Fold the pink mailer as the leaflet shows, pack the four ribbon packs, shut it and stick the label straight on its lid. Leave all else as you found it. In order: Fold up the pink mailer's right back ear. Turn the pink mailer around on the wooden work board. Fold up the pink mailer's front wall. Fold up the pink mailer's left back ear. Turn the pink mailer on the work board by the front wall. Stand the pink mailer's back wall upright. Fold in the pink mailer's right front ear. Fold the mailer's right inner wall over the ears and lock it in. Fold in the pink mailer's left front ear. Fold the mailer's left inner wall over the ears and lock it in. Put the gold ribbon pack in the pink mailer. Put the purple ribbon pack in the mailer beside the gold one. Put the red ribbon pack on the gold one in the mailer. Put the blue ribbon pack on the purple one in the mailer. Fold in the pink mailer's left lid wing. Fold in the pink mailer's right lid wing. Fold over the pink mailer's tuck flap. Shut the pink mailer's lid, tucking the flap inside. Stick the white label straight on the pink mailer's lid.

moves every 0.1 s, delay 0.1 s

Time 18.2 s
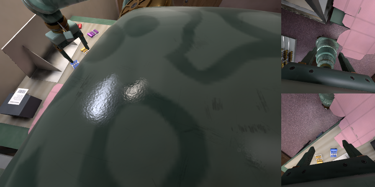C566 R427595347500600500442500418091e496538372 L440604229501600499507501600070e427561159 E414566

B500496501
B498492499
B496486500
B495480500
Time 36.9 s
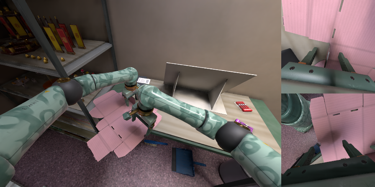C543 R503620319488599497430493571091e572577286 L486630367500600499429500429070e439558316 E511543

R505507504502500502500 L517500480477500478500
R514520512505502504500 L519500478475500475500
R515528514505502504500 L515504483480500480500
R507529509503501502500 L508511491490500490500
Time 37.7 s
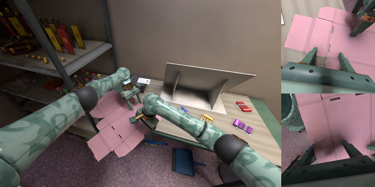C543 R506634325484599503432487572093e572586281 L494631360535586464429500429070e452564314 E511543

R494483507 L501512497
R492478509
R488477513
R483478518
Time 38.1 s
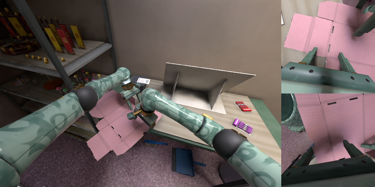C543 R504627326485599502432488572095e570582284 L493631360535587465429500430070e451564315 E511543

R479483524503500503500
R475489529507501507505
R475497529512502511500
R479501524513502512500
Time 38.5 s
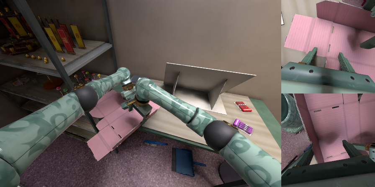C543 R496620335480598507433481572092e563577287 L494631360535587464429500430070e452564314 E511543

R485504517510501510500
R492504509506501506510
R502502499499500499500
R512503487491498491493
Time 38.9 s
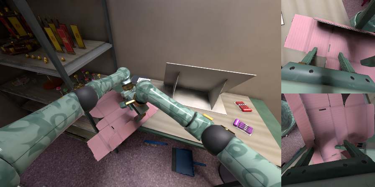C543 R491620340471594518437467570101e562580285 L494631360535586464429500430070e452564314 E511543

R522514477485498486500
R529528470484498484500
R526529473487498487500
R515517485493499493500
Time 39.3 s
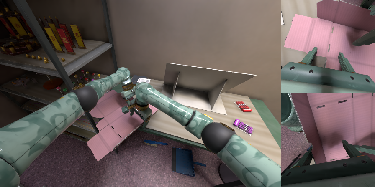C543 R501628330490599498431495572091e562578286 L494631360535586464429500430070e452564314 E511543

R506505495
R502501499
hold
hold
hold
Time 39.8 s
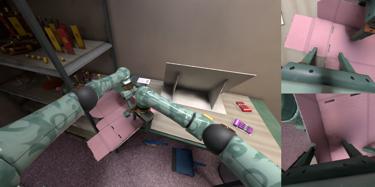C543 R503631328493600494431500572091e563579286 L494631360535586464429500430070e452564314 E511543

hold
R500500501
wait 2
R501501501499500500460
R501501501499500500460
R501501501500500500460
R500501501500500500460 L500509499501499501500
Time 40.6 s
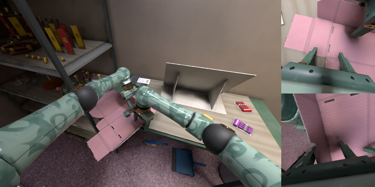C543 R503631328493600493431500572056e562579286 L494631360535586464429500430070e452564314 E511543

R500501501500500500460 L496495505505499506500
R500500501500500500481 L490477511511499511500e464483507
R500500500 L485460516515500513500e463470509
L483454514515500514500
